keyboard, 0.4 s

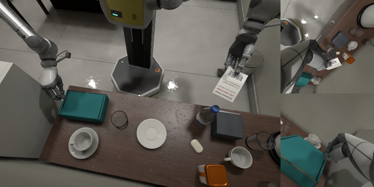R -402 676 302, 10 91 -40, 3 -40 -91, 0, tips 18 46 134, 25 57 135, 6 54 135, -11 55 131. L 345 493 312, -39 26 -88, -11 -96 -24, 0, tips 17 -42 134, 25 -53 135, 6 -56 135, -12 -52 132. Base. Camera 801, -3 91 42, 100 3 0

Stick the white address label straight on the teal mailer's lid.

L> a103 f9 w1 e11
